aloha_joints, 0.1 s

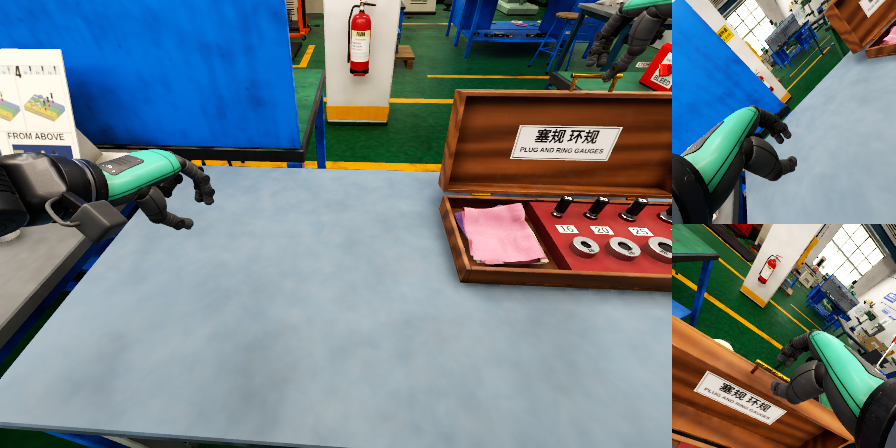R joints 108 40 -80 36 86 -56 -6, 749 -425 274, 23 0 -97, 97 1 23, 30, tips 15 25 125, 24 70 126, 6 69 126, -10 41 66, -22 39 59. L joints 61 96 -55 138 56 -37 43, 466 244 153, 33 -10 -94, -89 31 -34, 29, tips 15 -25 124, 24 -69 125, 6 -69 125, -10 -41 66, -22 -40 59. Torso joints 228. Base. Head 4 36. Camera 149 6 442, 71 6 -70, 7 -100 -1
[1.061, 1.678, -0.953, 2.413, 0.973, -0.641, 0.745, 0.30, 0.015, -0.025, 0.124, 0.024, -0.069, 0.125, 0.006, -0.069, 0.125, -0.010, -0.041, 0.066, -0.022, -0.040, 0.059, 1.891, 0.701, -1.390, 0.634, 1.493, -0.974, -0.100, 0.31, 0.015, 0.025, 0.125, 0.024, 0.070, 0.126, 0.006, 0.069, 0.126, -0.010, 0.041, 0.066, -0.022, 0.039, 0.059, 0.228, 0.000, 0.000, 0.000, 0.071, 0.628]

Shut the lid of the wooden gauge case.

[1.061, 1.678, -0.953, 2.414, 0.973, -0.642, 0.746, 0.30, 0.015, -0.024, 0.125, 0.024, -0.069, 0.125, 0.006, -0.069, 0.126, -0.010, -0.041, 0.066, -0.021, -0.040, 0.059, 1.866, 0.711, -1.382, 0.648, 1.496, -0.949, -0.095, 0.31, 0.015, 0.025, 0.125, 0.024, 0.070, 0.126, 0.006, 0.070, 0.126, -0.010, 0.041, 0.066, -0.022, 0.039, 0.059, 0.228, 0.000, 0.000, 0.000, 0.070, 0.627]
